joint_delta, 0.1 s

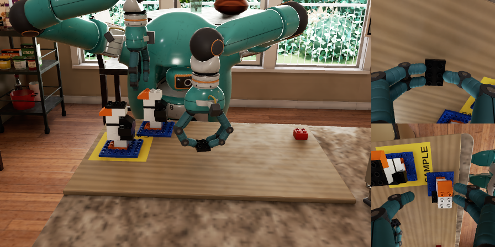R joints 119 63 -60 116 116 -103 -89, 386 -116 161, -1 0 -100, -99 11 1, 66, tips 0 -40 141, 12 42 143, -12 42 144. L joints 128 40 -96 71 -65 82 -26, 569 43 59, -1 -1 -100, 17 -99 1, 25, tips 0 24 130, 12 -18 130, -12 -19 130. Torso joints 420. Base. Camera 1361 -25 438, -93 3 -38, 3 100 1

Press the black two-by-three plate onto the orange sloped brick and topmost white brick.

R469563513457485467393503t500497503i500500501m500501502 L552507494585536493752485t500494498i500505499m500505499 T502 B500500500
